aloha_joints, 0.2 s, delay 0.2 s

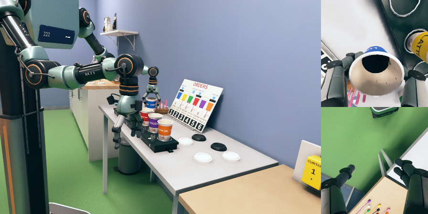R joints 33 4 73 3 -105 -80, 585 -267 183, 0 0 -100, 19 98 0, 91, tips 0 -55 145, 12 53 147, -12 53 146. L joints 9 41 75 40 -87 0, 445 521 104, 0 0 -100, -99 -17 0, 54, tips 0 39 145, 12 -32 146, -12 -32 146. Torso joints 915. Base. Camera 825 -879 459, -21 95 -24, 97 24 7
[0.149, 0.711, 1.306, 0.700, -1.517, -0.005, 0.43, 0.000, 0.039, 0.145, 0.012, -0.032, 0.146, -0.012, -0.032, 0.146, 0.573, 0.068, 1.271, 0.058, -1.841, -1.399, 0.72, 0.000, -0.055, 0.145, 0.012, 0.053, 0.147, -0.012, 0.053, 0.146, 0.915, 0.000, 0.000, 0.000]

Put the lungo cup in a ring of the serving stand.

[0.130, 0.729, 1.320, 0.724, -1.508, 0.001, 0.31, 0.000, 0.033, 0.144, 0.012, -0.026, 0.145, -0.012, -0.028, 0.146, 0.554, 0.063, 1.314, 0.053, -1.859, -1.395, 0.72, 0.000, -0.055, 0.145, 0.012, 0.053, 0.147, -0.012, 0.054, 0.146, 0.915, -0.029, 0.025, 0.000]
